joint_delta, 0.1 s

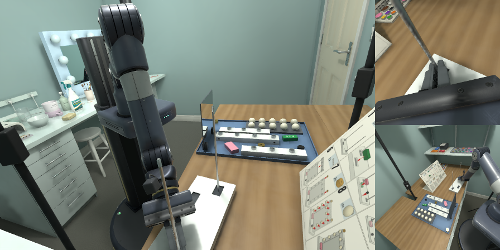R joints 25 70 84 11 -30 -5, 632 -283 47, 71 -42 -56, -51 -86 0, 5. Torso joints 580. Base. Camera 843 -413 454, -66 62 -43, 72 68 -12

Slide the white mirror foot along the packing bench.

R476485550560469478495 B500500500
